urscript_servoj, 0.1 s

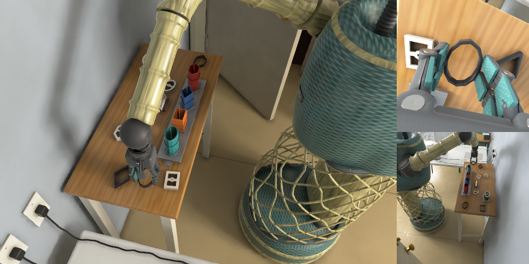R joints 118 -7 48 87 -51 -53 -13, 706 226 901, 0 0 -100, 99 -15 0, 53. Torso joints 630. Base. Camera 539 725 1811, 0 -60 -80, -100 -1 1
servoj([2.0675, -0.1137, 0.8436, 1.5146, -0.8916, -0.9302, -0.2212])
rq_move(133)
set_torso([0.630])
set_base([0.000, 0.000, 0.0000])

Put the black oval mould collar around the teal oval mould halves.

servoj([2.1329, -0.0646, 0.8807, 1.5636, -0.8709, -0.9753, -0.2170])
rq_move(147)
set_torso([0.629])
set_base([0.000, 0.000, 0.0001])
